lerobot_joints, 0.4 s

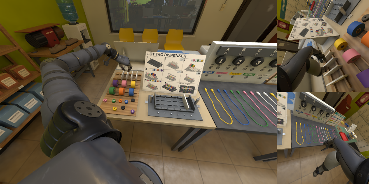R joints 110 55 -72 103 -99 95 -133, 532 -256 365, 0 0 -100, 100 0 0, 96, tips 15 -12 123, 21 106 124, 4 106 125, -13 107 122, -28 104 102. L joints 42 90 -44 75 122 -58 -82, 496 603 127, 28 21 -94, -63 78 -2, 18, tips 15 -30 124, 24 -63 125, 6 -63 126, -10 -40 66, -22 -39 60. Torso joints 628. Base. Head 46 45. Camera 107 58 541, 49 50 -71, 72 -70 0
{"right_j1.pos": 109.6, "right_j2.pos": 54.6, "right_j3.pos": -72.4, "right_j4.pos": 103.3, "right_j5.pos": -99.0, "right_j6.pos": 95.4, "right_j7.pos": -133.2, "right_grip.pos": 100, "right_thumb_x.pos": 15.0, "right_thumb_y.pos": -12.0, "right_thumb_z.pos": 123.1, "right_index_x.pos": 21.1, "right_index_y.pos": 105.6, "right_index_z.pos": 124.2, "right_middle_x.pos": 3.9, "right_middle_y.pos": 106.3, "right_middle_z.pos": 125.3, "right_ring_x.pos": -12.5, "right_ring_y.pos": 106.7, "right_ring_z.pos": 121.6, "right_little_x.pos": -28.1, "right_little_y.pos": 104.4, "right_little_z.pos": 102.2, "left_j1.pos": 41.6, "left_j2.pos": 89.5, "left_j3.pos": -43.8, "left_j4.pos": 75.1, "left_j5.pos": 121.9, "left_j6.pos": -57.5, "left_j7.pos": -82.4, "left_grip.pos": 19, "left_thumb_x.pos": 15.1, "left_thumb_y.pos": -30.4, "left_thumb_z.pos": 124.1, "left_index_x.pos": 23.7, "left_index_y.pos": -62.9, "left_index_z.pos": 125.4, "left_middle_x.pos": 6.4, "left_middle_y.pos": -63.4, "left_middle_z.pos": 125.7, "left_ring_x.pos": -10.3, "left_ring_y.pos": -40.1, "left_ring_z.pos": 65.7, "left_little_x.pos": -21.5, "left_little_y.pos": -38.9, "left_little_z.pos": 59.6, "t1.pos": 627.8, "forward.pos": 0.0, "left.pos": 0.0, "turn_left.pos": 0.0, "pan.pos": 45.9, "tilt.pos": 45.5}

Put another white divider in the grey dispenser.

{"right_j1.pos": 109.6, "right_j2.pos": 54.7, "right_j3.pos": -72.4, "right_j4.pos": 103.4, "right_j5.pos": -99.0, "right_j6.pos": 95.4, "right_j7.pos": -133.2, "right_grip.pos": 100, "right_thumb_x.pos": 14.9, "right_thumb_y.pos": -12.0, "right_thumb_z.pos": 123.1, "right_index_x.pos": 21.1, "right_index_y.pos": 105.6, "right_index_z.pos": 124.2, "right_middle_x.pos": 3.9, "right_middle_y.pos": 106.3, "right_middle_z.pos": 125.3, "right_ring_x.pos": -12.6, "right_ring_y.pos": 106.7, "right_ring_z.pos": 121.6, "right_little_x.pos": -28.2, "right_little_y.pos": 104.3, "right_little_z.pos": 102.2, "left_j1.pos": 49.6, "left_j2.pos": 78.7, "left_j3.pos": -45.8, "left_j4.pos": 50.7, "left_j5.pos": 118.3, "left_j6.pos": -67.7, "left_j7.pos": -96.1, "left_grip.pos": 19, "left_thumb_x.pos": 15.3, "left_thumb_y.pos": -30.9, "left_thumb_z.pos": 124.1, "left_index_x.pos": 23.0, "left_index_y.pos": -63.0, "left_index_z.pos": 125.4, "left_middle_x.pos": 6.3, "left_middle_y.pos": -63.3, "left_middle_z.pos": 125.7, "left_ring_x.pos": -10.4, "left_ring_y.pos": -40.3, "left_ring_z.pos": 65.9, "left_little_x.pos": -21.2, "left_little_y.pos": -39.4, "left_little_z.pos": 59.3, "t1.pos": 628.2, "forward.pos": 0.0, "left.pos": 0.0, "turn_left.pos": 0.0, "pan.pos": 45.8, "tilt.pos": 45.5}
